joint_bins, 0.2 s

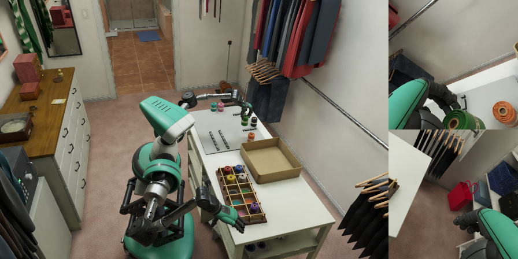R joints -61 77 117 108 97 -95 6, 378 -491 284, 0 0 -100, 100 0 0, 96, tips 15 -12 123, 21 106 124, 4 106 125, -13 107 122, -28 104 102. L joints 126 71 -96 93 68 -85 54, 585 435 203, 0 1 -100, -83 -55 -1, 35, tips 15 -20 125, 24 -70 125, 6 -71 125, -10 -40 65, -21 -39 58. Torso joints 167. Base. Camera 254 -1175 1293, -1 80 -60, 100 2 0

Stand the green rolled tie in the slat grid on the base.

128 128 128 128 128 128 128 255 128 128 128 128 128 128 128 128 128 128 128 128 128 128 128 130 122 127 145 135 127 134 87 128 128 128 128 128 128 128 128 128 128 128 128 128 128 128 128 128 128 128
